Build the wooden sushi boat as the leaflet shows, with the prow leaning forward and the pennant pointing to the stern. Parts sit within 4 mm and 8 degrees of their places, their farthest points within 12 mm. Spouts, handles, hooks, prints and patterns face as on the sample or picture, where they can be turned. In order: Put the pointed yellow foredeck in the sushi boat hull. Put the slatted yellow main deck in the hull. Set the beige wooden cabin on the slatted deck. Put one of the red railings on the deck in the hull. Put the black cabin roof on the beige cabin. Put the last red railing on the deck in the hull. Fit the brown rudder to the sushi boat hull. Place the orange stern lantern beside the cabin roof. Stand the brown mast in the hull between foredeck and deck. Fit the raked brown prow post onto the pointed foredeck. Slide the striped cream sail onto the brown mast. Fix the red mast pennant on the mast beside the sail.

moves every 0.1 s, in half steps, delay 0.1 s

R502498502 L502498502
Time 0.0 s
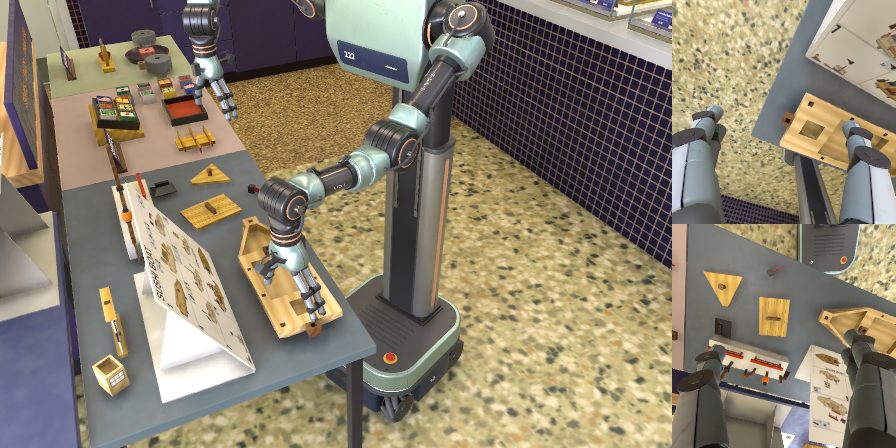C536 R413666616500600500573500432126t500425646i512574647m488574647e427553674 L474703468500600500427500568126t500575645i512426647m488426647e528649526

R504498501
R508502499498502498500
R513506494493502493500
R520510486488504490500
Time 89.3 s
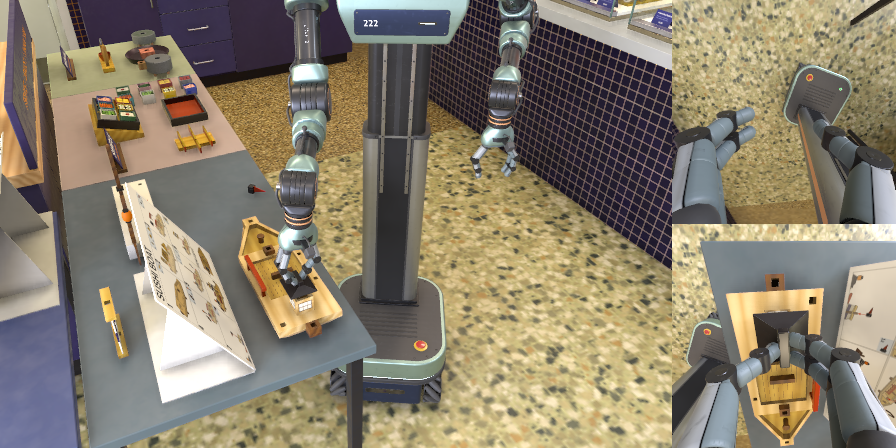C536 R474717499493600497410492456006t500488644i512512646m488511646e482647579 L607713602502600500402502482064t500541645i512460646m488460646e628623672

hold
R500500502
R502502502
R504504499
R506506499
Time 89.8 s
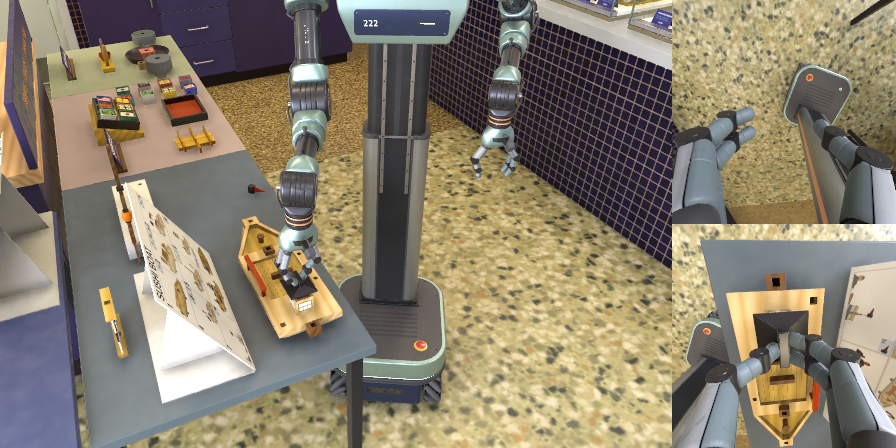C536 R474717498493600497410492456006t500488644i512512646m488511646e482647578 L607713602502600500402502482064t500541645i512460646m488460646e628623672

R504508499502500500500
R502508500
R500508502
R499510504
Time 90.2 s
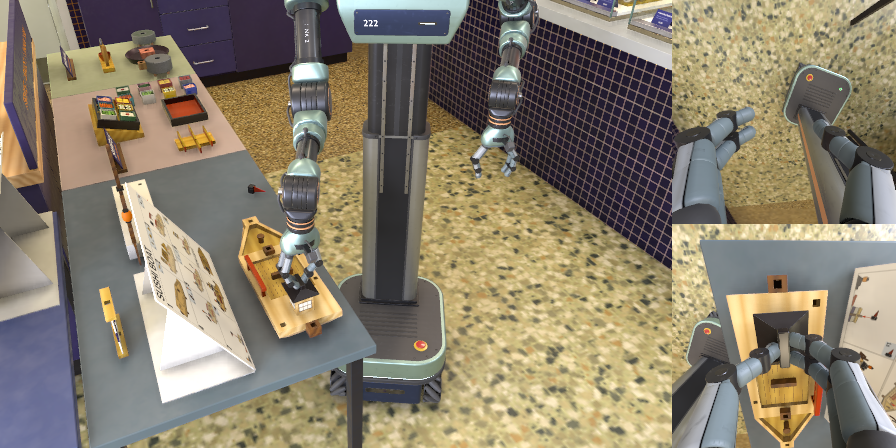C536 R475720498493600498410493456006t500488644i512512646m488511646e482646577 L607713602502600500402502482064t500541645i512460646m488460646e628623672

R499508504
R500508502t500521489m500482491
R500506500
R500506502
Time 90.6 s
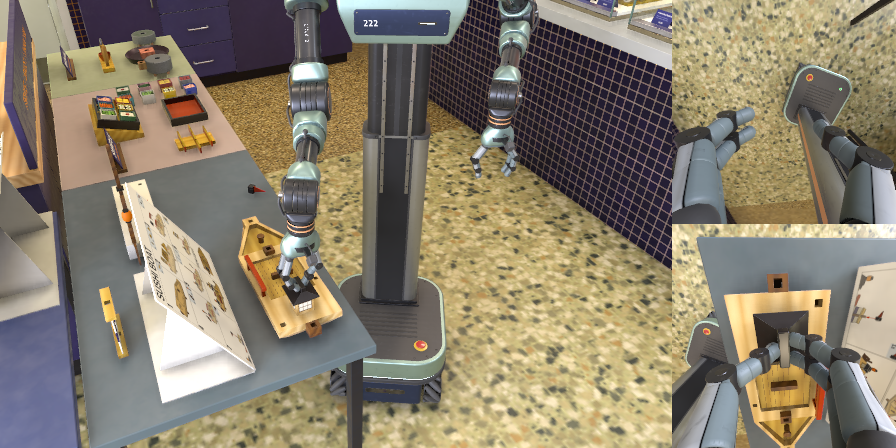C536 R475722498493600498410493456006t500488644i512512646m488511646e482646576 L607713602502600500402502482064t500541645i512460646m488460646e628623672

R498504502
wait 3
R498502502
R498500502t500516493i500486494m500486494
Rt500506498i500495498m500495498
Rt500499500i500501500m500501500
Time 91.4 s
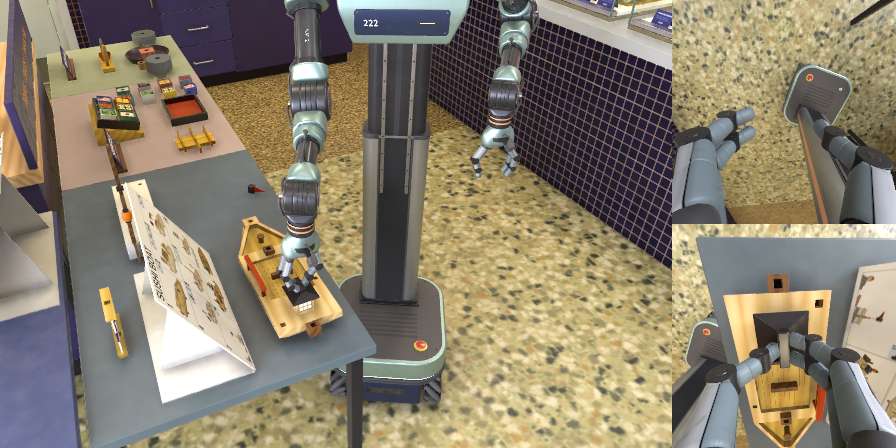C536 R475722498493600498410493456007t500487645i512512646m488512646e482646576 L607713602502600500402502482064t500541645i512460646m488460646e628623672

Rt500498500i500502500m500502500
Rt500497500i500503500m500503500
Rt500496500i500504500m500504500
Rt500493500i500506500m500506500
R500496502t500495500
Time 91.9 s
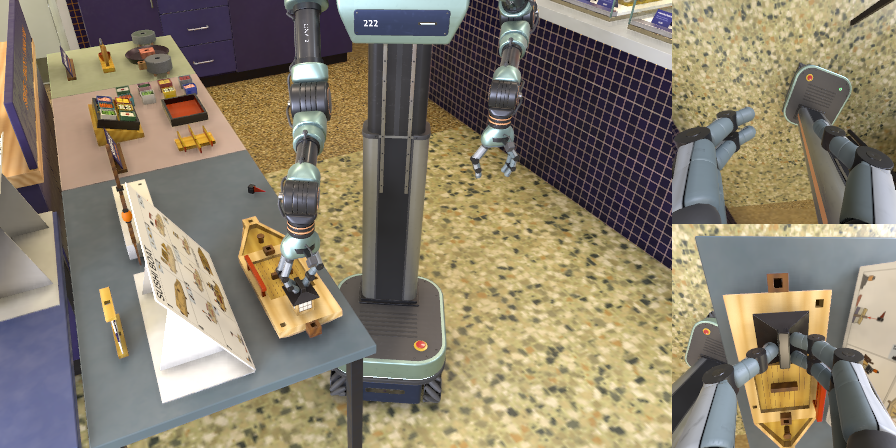C536 R475722498493600498410493456015t500484645i512516646m488515646e482646576 L607713602502600500402502482064t500541645i512460646m488460646e628623672

Rt500496500i500504500m500504500
hold
hold
hold
R500488502
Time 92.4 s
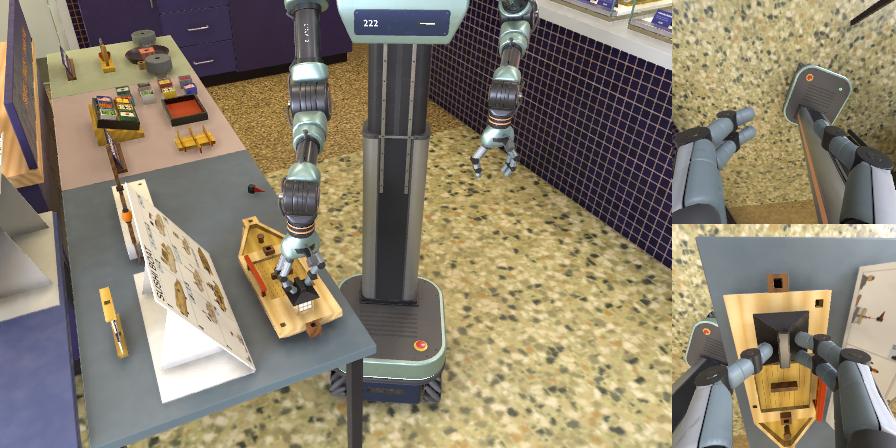C536 R475722498493600498410493456024t500479645i512520646m488520646e482646576 L607713602502600500402502482064t500541645i512460646m488460646e628623672

R498476502
R499464504
R494460509
R480466524
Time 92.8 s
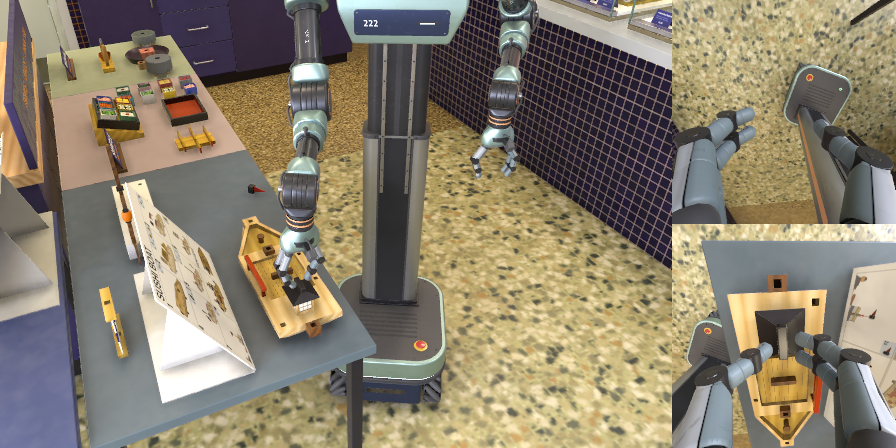C536 R475716499493600498410493456024t500479645i512520646m488520646e483647578 L607713602502600500402502482064t500541645i512460646m488460646e628623672

R463476541t500499500m500501500
R445488563t500503500i500498500m500498500
R433496578500500498500t500501500i500499500m500499500
R423502588t500504499i500497499m500497499
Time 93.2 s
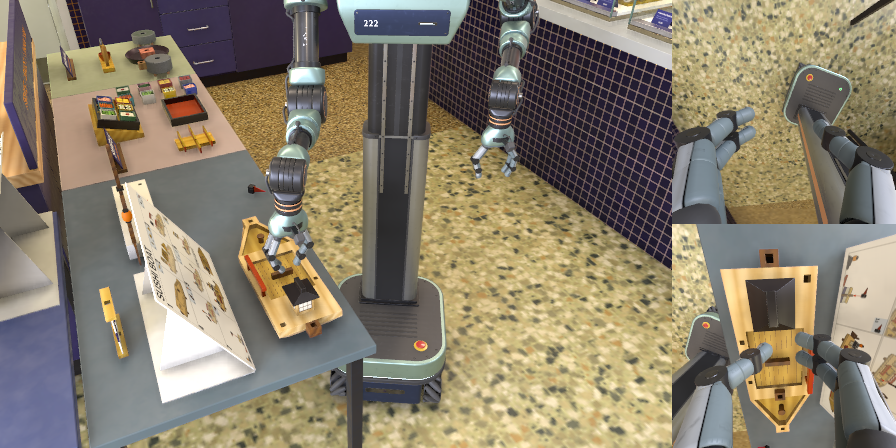C536 R465713510493600498410493456022t500480645i512519646m488519646e477653590 L607713602502600500402502482064t500541645i512460646m488460646e628623672

R421504588t500499500i500501500m500501500
R423504588t500500501i500500501m500500501
R424504585500502500500t500499501i500501501
R422506586
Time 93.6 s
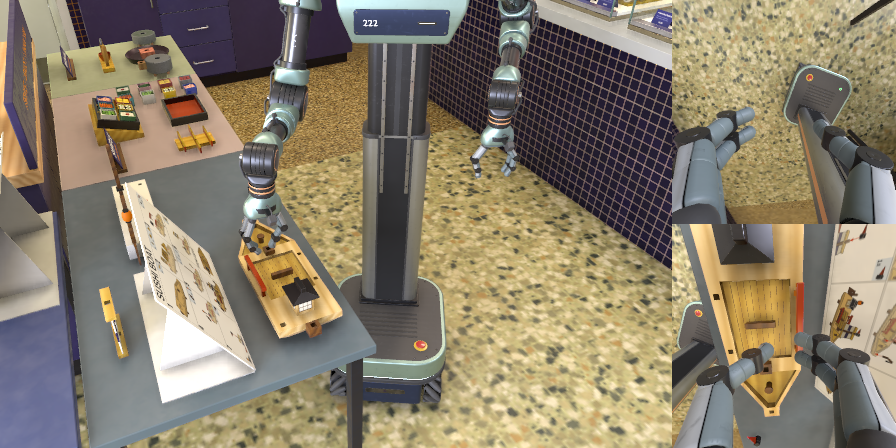C536 R449714528494600498410493457022t500480646i512520647m488520647e462657608 L607713602502600500402502482064t500541645i512460646m488460646e628623672

R420506584
R417506581
R417504577502500498500
R412506575
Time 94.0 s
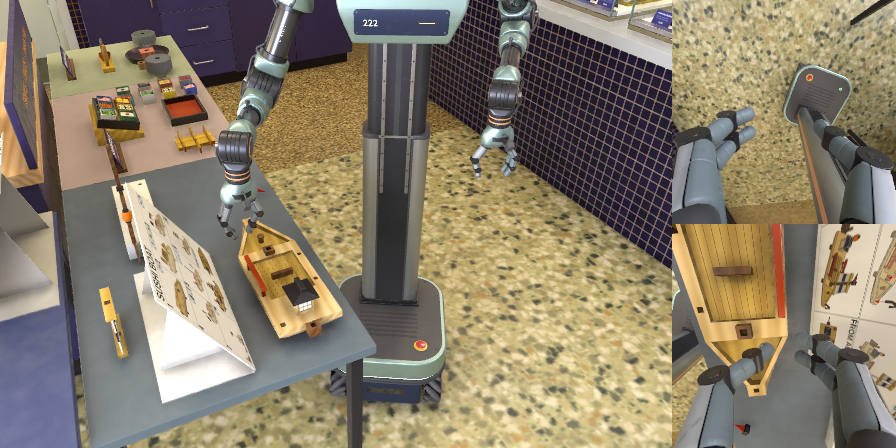C536 R432715545494600498410494457022t500480646i512520647m488519647e443651624 L607713602502600500402502482064t500541645i512460646m488460646e628623672

R412506573500502498500
R409506570
R409504568
R408504564
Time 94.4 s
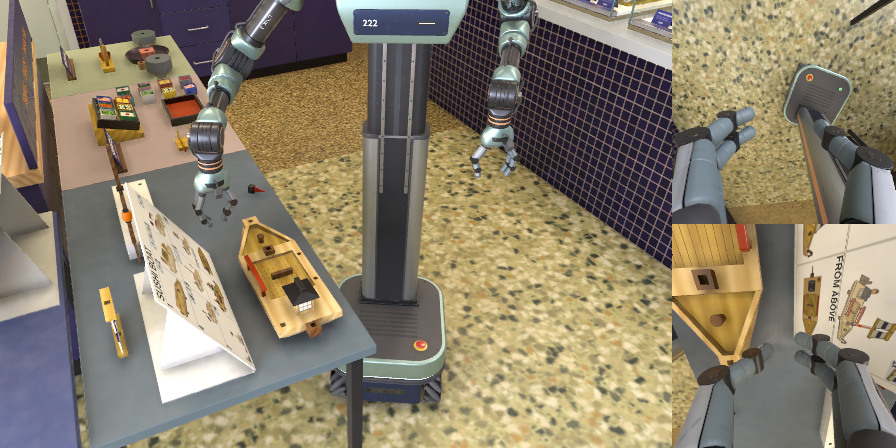C536 R413716559495600498409494458022t500480646i512520647m488519647e424636636 L607713602502600500402502482064t500541645i512460646m488460646e628623672

R406504562
R403504559
R403504557500502498500
R400506555
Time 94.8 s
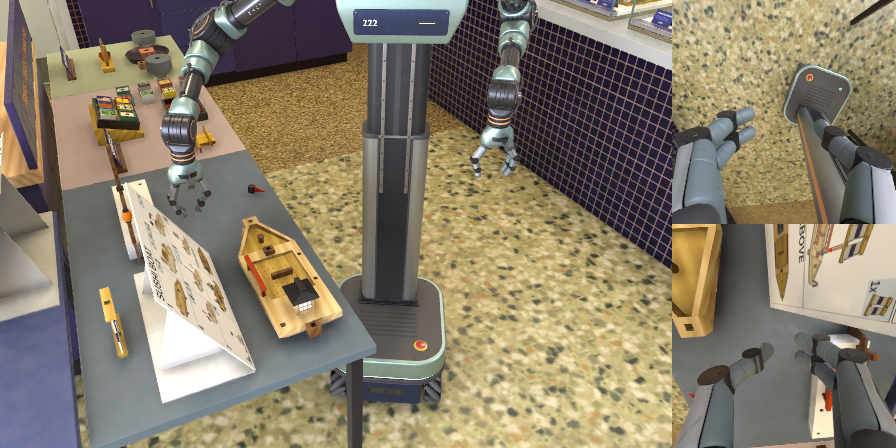C536 R393718572496600498409495458022t500480646i512520647m488519647e413621640 L607713602502600500402502482064t500541645i512460646m488460646e628623672

R402506555
R400506555
R404508552
R415512546
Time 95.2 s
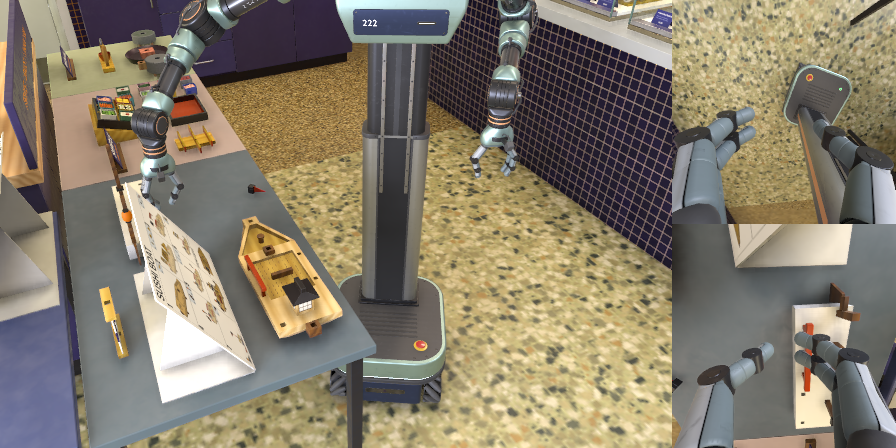C536 R372719583496600498409496459022t500480646i512520647m488519647e410616639 L607713602502600500402502482064t500541645i512460646m488460646e628623672

R434514539
R456516526
R476516515
R493510505
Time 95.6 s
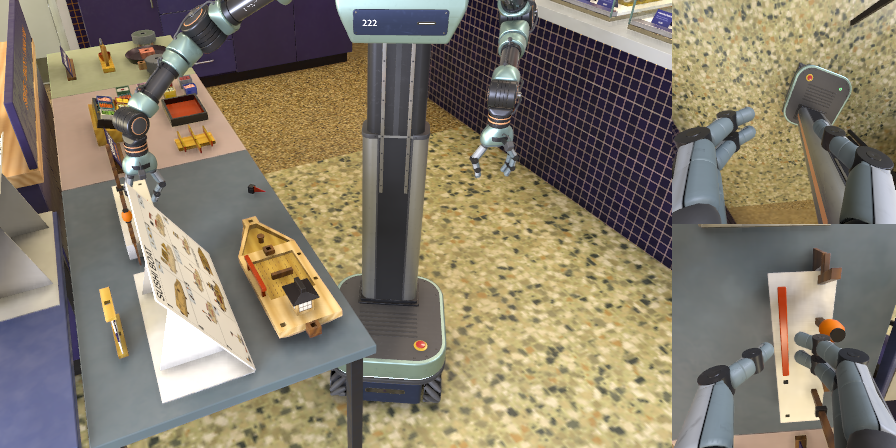C536 R361723589496600497409496459022t500480646i512520647m488519647e412620636 L607713602502600500402502482064t500541645i512460646m488460646e628623672

hold
R504498499500502500500
R504498499
hold
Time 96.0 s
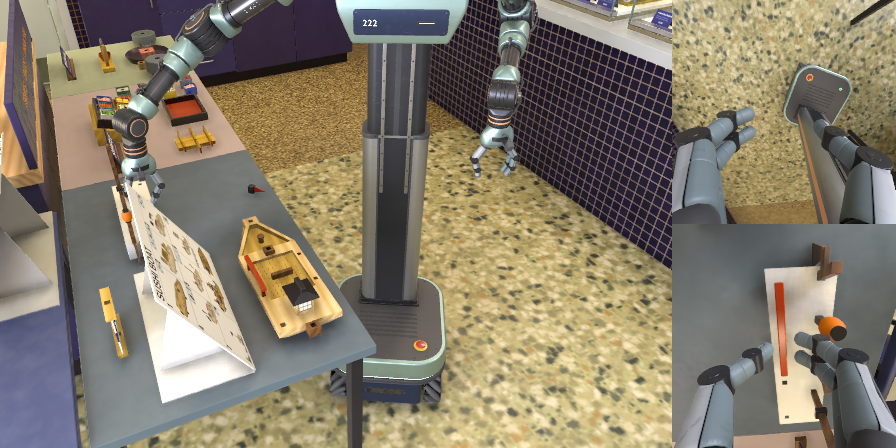C536 R361724589496600498409496459022t500480646i512520647m488519647e412621636 L607713602502600500402502482064t500541645i512460646m488460646e628623672

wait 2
R504496499
R504496497
R504498497
hold
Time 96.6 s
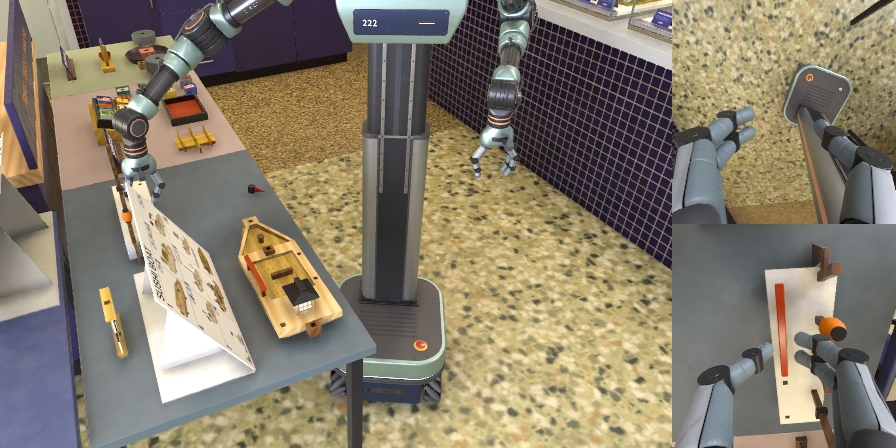C536 R361723589496600498409496459022t500480646i512520647m488519647e412621636 L607713602502600500402502482064t500541645i512460646m488460646e628623672

hold
hold
R502506502
R500516502502500502500
R500530502
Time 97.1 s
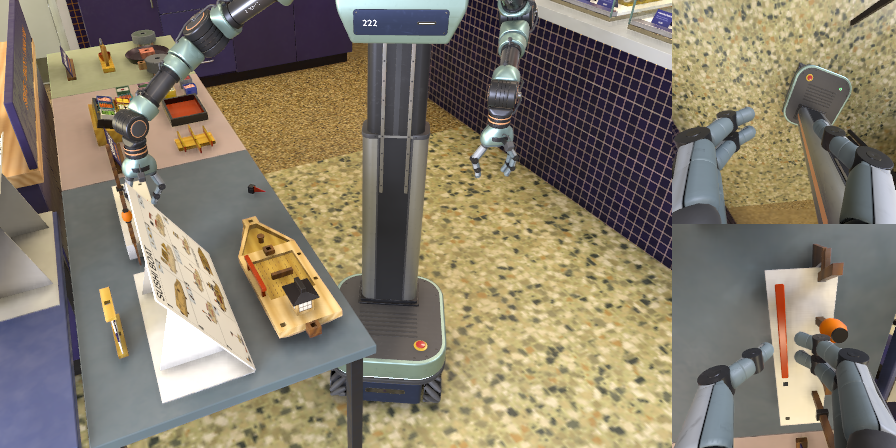C536 R361725590496600498409496459022t500480646i512520647m488519647e413623635 L607713602502600500402502482064t500541645i512460646m488460646e628623672

R500538500i500499500
R502536502
R502524500
R502512500
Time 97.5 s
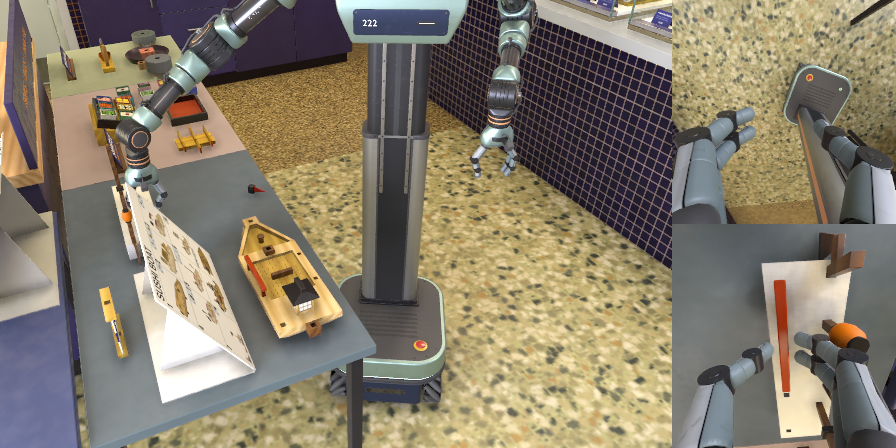C536 R361732590496600499409496459022t500480646i512519647m488519647e417629629 L607713602502600500402502482064t500541645i512460646m488460646e628623672

hold
hold
Rt500504500i500495500m500495500
Rt500505500m500494500
Rt500505500i500495500m500494500
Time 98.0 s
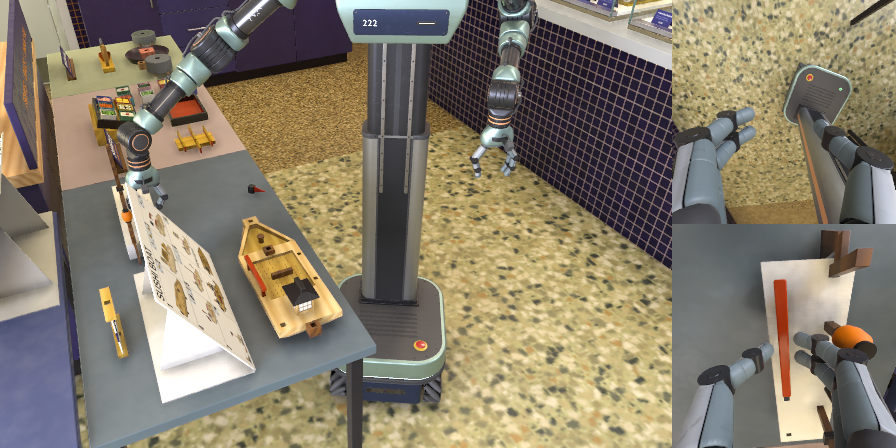C536 R361733590496600499409496459019t500481646i512517647m488518647e417630629 L607713602502600500402502482064t500541645i512460646m488460646e628623672

Rt500505500i500494500m500494500
Rt500505500i500494500m500494500
Rt500505500i500494500m500494500
Rt500504498i500496498m500496498
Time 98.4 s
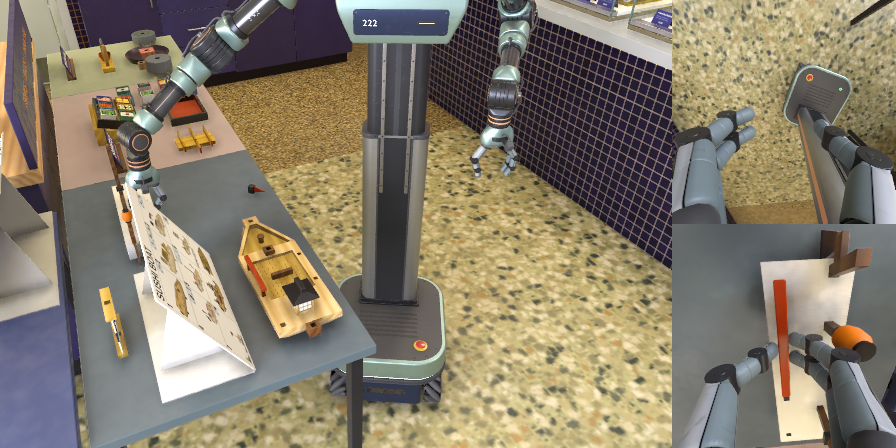C536 R361733589496600499409496459008t500486646i512512647m488512648e417630629 L607713602502600500402502482064t500541645i512460646m488460646e628623672

Rt500513493i500490495m500490495
Rt500522488i500484492m500483491
Rt500524487i500482491m500481491
hold
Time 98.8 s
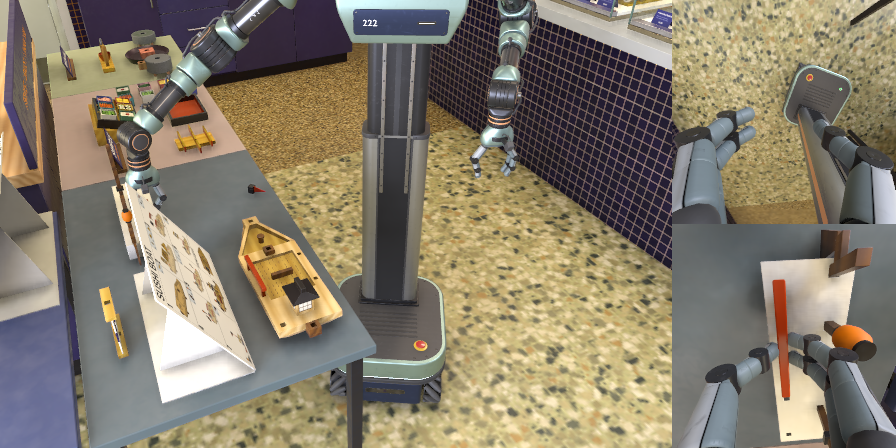C536 R361733590496600499409496459005t500488645i512510646m488510647e417630629 L607713602502600500402502482064t500541645i512460646m488460646e628623672

hold
R502486500
R502474500
R502462502
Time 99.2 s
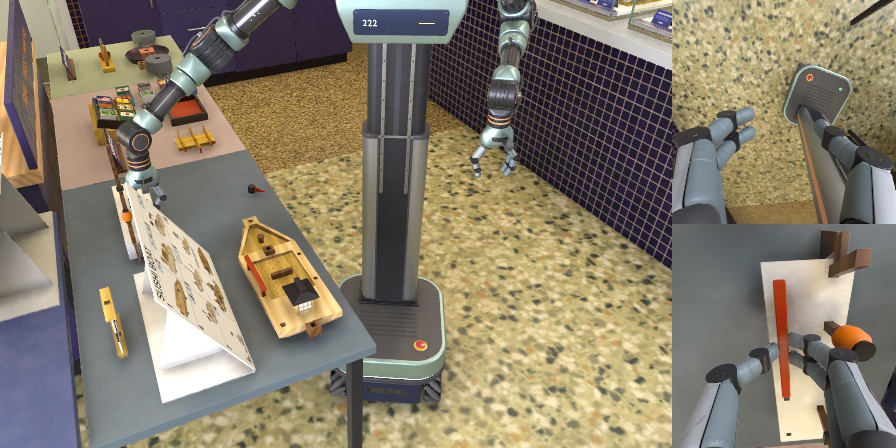C536 R361732589496600499409495459005t500488645i512510646m488510647e416628631 L607713602502600500402502482064t500541645i512460646m488460646e628623672

R504454501
R511444496
R522438490
R547444477
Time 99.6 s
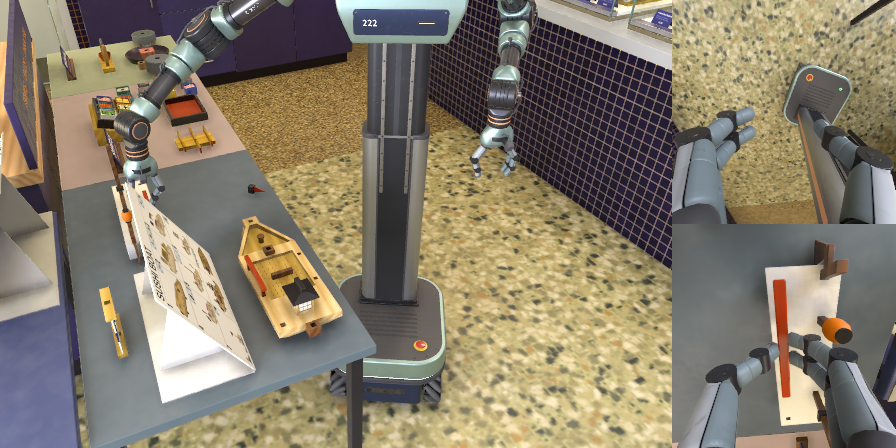C536 R362722589495600499409495459005t500488645i512510646m488510647e410617638 L607713602502600500402502482064t500541645i512460646m488460646e628623672

R573454466500498500500
R594470458
R605484454
R605494452
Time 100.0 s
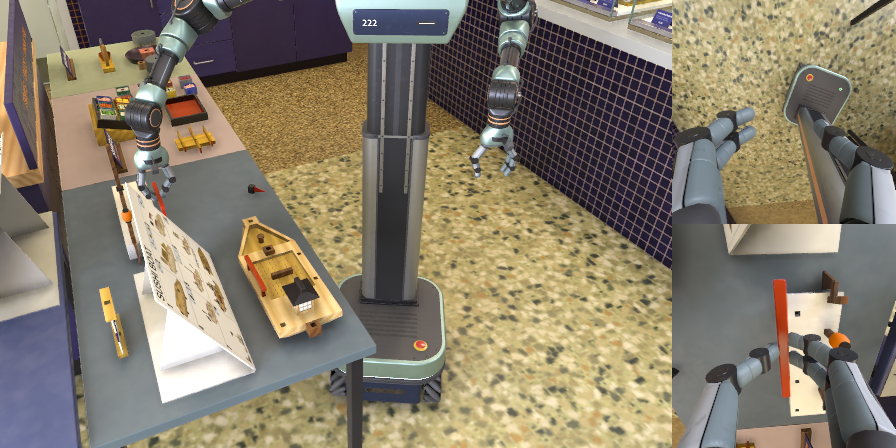C536 R378714582495600499409495458005t500488645i512510646m488510647e406607640 L607713602502600500402502482064t500541645i512460646m488460646e628623672

R607498450
R607500450
R605500450
R607502450500498498500
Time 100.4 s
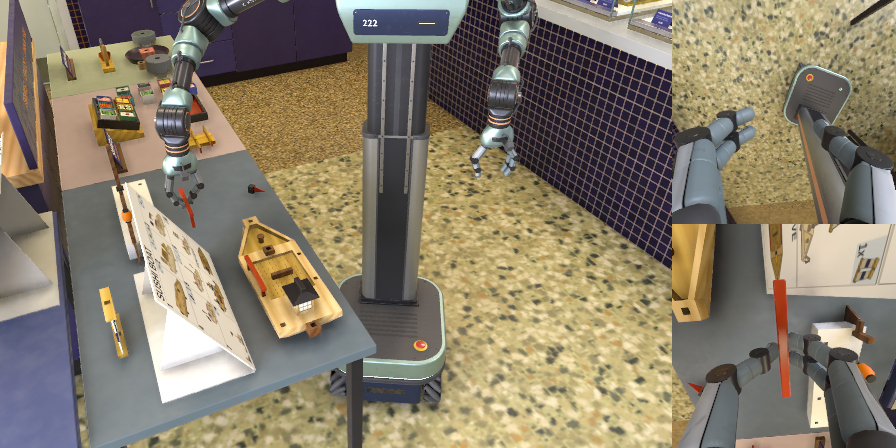C536 R399714572495600499409495459005t500488645i512510646m488510647e413620642 L607713602502600500402502482064t500541645i512460646m488460646e628623672

R607502450
R605502452
R609502449
R607502450
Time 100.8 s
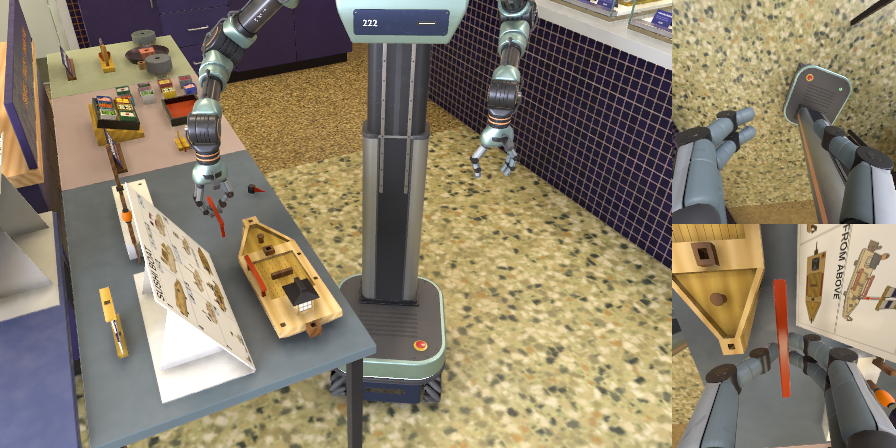C536 R421715561496600499409496458005t500488645i512510646m488510647e429640638 L607713602502600500402502482064t500541645i512460646m488460646e628623672

R605500450
R607502452
R605502452
R605502452500498502500
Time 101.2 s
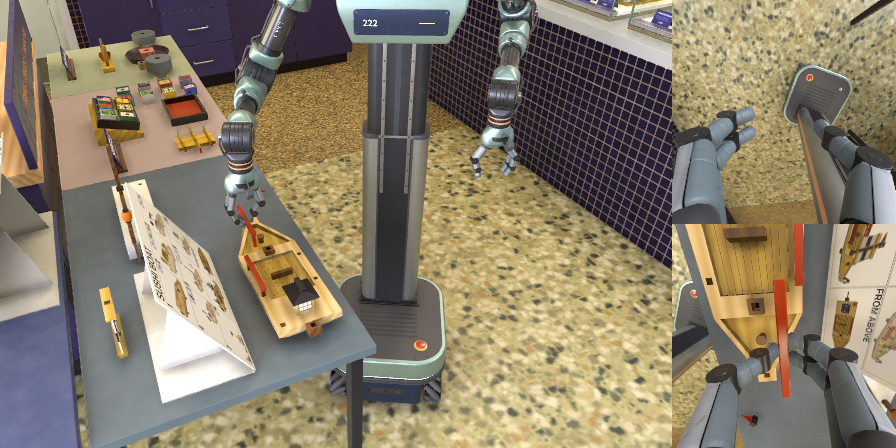C536 R443715551496600499409496458005t500488645i512510646m488510647e452655630 L607713602502600500402502482064t500541645i512460646m488460646e628623672

R605504452
R605508452
R601514453
R586522460
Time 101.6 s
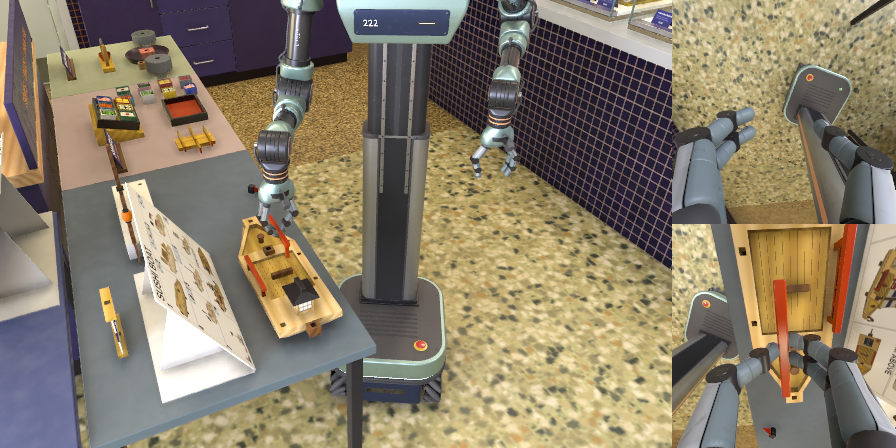C536 R465717541495600499410495457005t500488645i512510646m488510647e478660619 L607713602502600500402502482064t500541645i512460646m488460646e628623672

R567530469
R537530483
R517524493
R504514499
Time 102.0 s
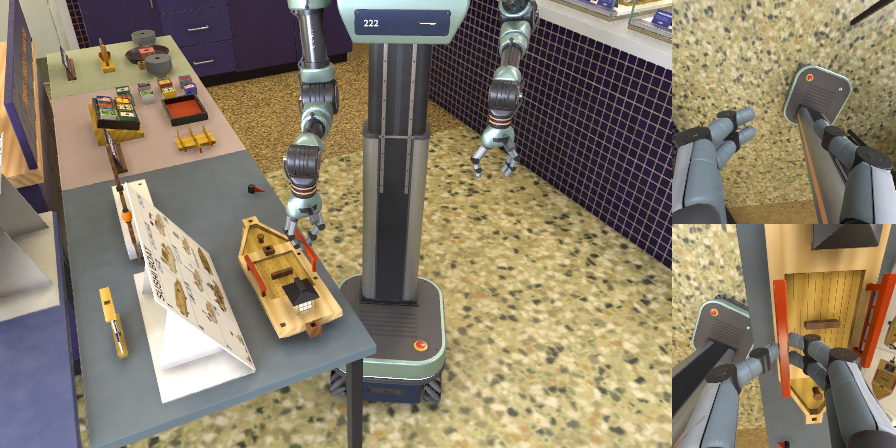C536 R477723535495600499410495457005t500488645i512510646m488510647e487660614 L607713602502600500402502482064t500541645i512460646m488460646e628623672

R500504502
R498500502
hold
hold
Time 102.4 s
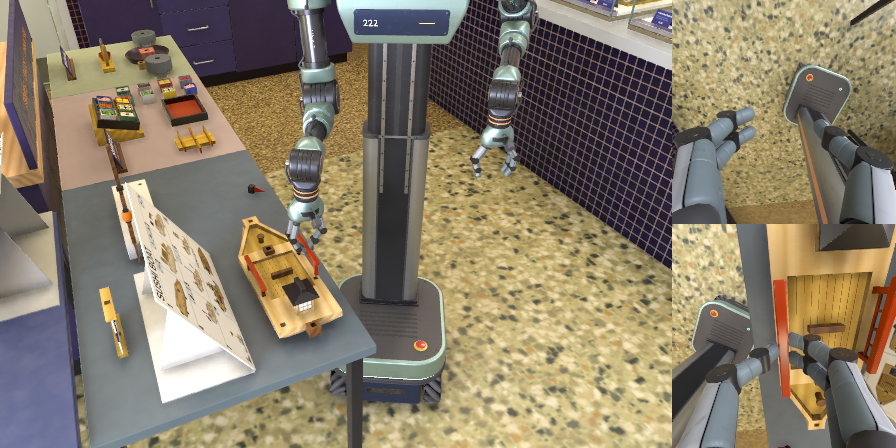C536 R477724535495600499410495457005t500488645i512510646m488510647e487660614 L607713602502600500402502482064t500541645i512460646m488460646e628623672

hold
R496500501
hold
hold
hold
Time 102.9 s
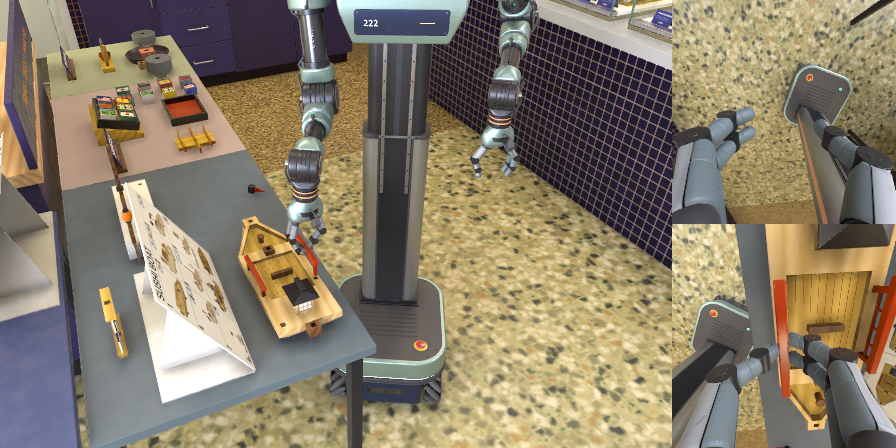C536 R477724535495600499410495457005t500488645i512510646m488510647e487660614 L607713602502600500402502482064t500541645i512460646m488460646e628623672

R500500502498500500500
R500504502
R500508502498500502500
R500510502
R500510500498500502500
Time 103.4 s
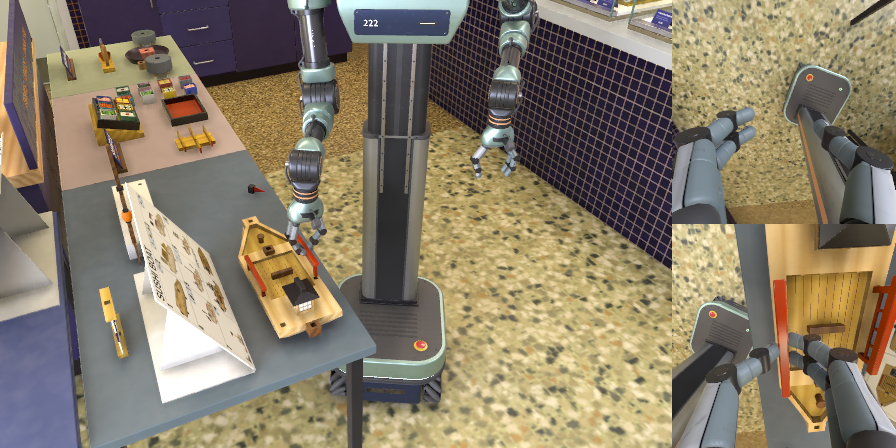C536 R477725535494600498410494457005t500488645i512510646m488510647e487660615 L607713602502600500402502482064t500541645i512460646m488460646e628623672

R498510500
R498510500
R498508502
R500506502
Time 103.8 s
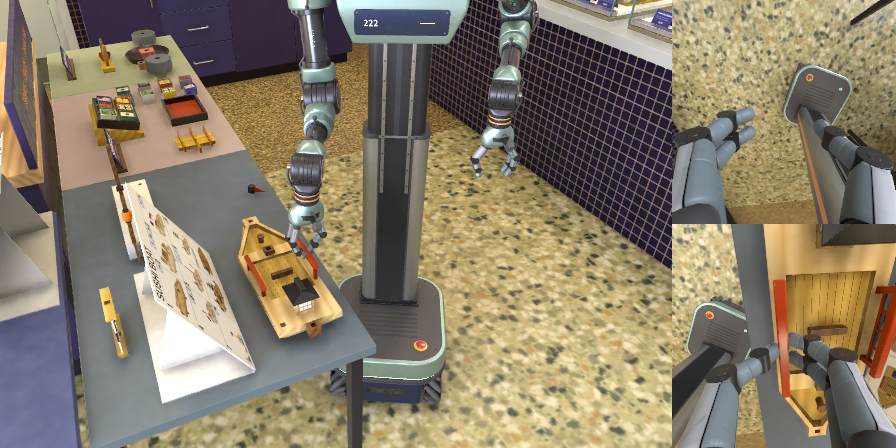C536 R477727535493600497410493457005t500488645i512510646m488510647e487660615 L607713602502600500402502482064t500541645i512460646m488460646e628623672

hold
hold
R498502500
hold
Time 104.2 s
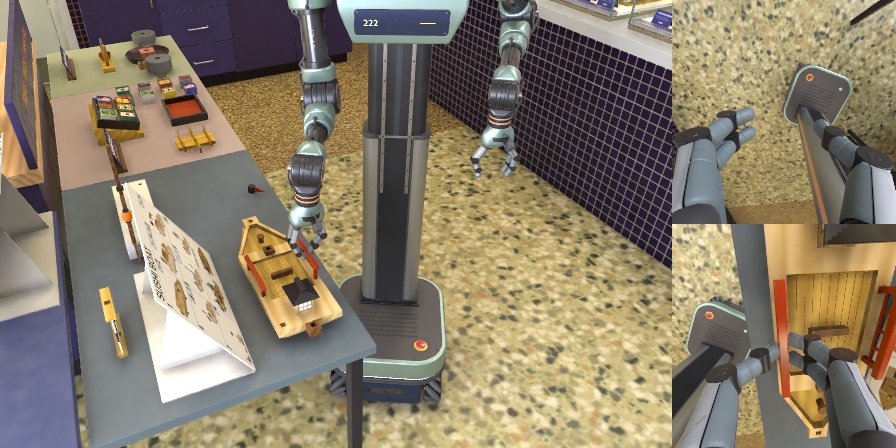C536 R477728535493600497410493457005t500488645i512510646m488510647e488660615 L607713602502600500402502482064t500541645i512460646m488460646e628623672

R498504500
R498506502
R498508502
R500512502
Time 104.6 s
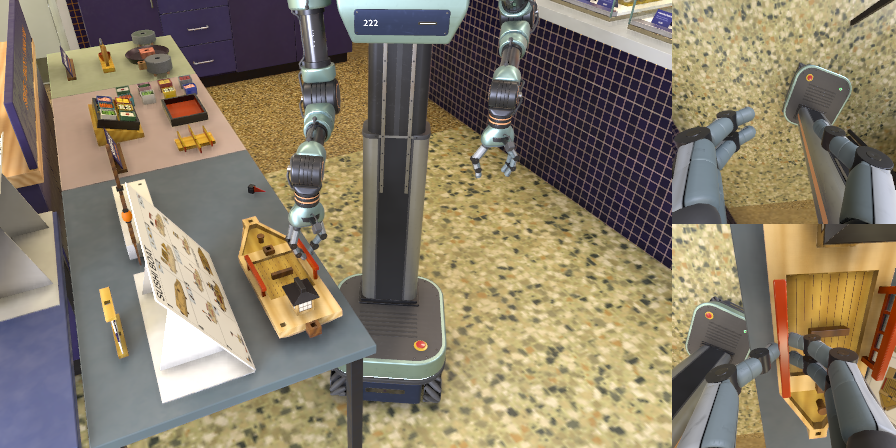C536 R477728535493600497410493457005t500488645i512510646m488510647e487660615 L607713602502600500402502482064t500541645i512460646m488460646e628623672

R500514502
R499514504
R499514504
R499514504
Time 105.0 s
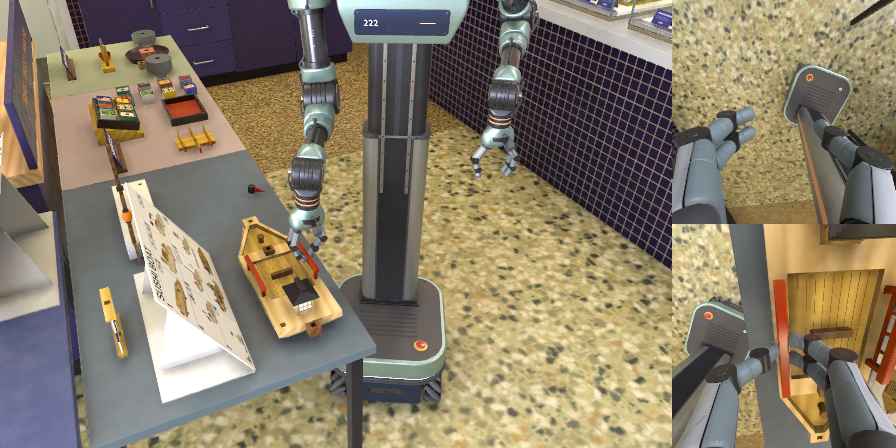C536 R477730535493600497410492457005t500488645i512510646m488510647e487660615 L607713602502600500402502482064t500541645i512460646m488460646e628623672

R499514504
R499516504
R499518504t500521489i500482491m500481490
R499520506
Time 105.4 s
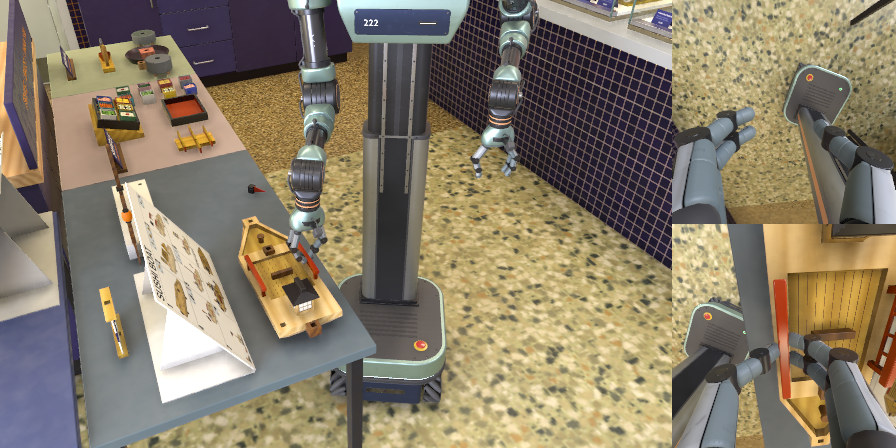C536 R477732535493600496410492457005t500489644i512511646m488511647e487660614 L608713603502600500402501482064t500541645i512460646m488460646e628623672

hold
R499518504
hold
hold
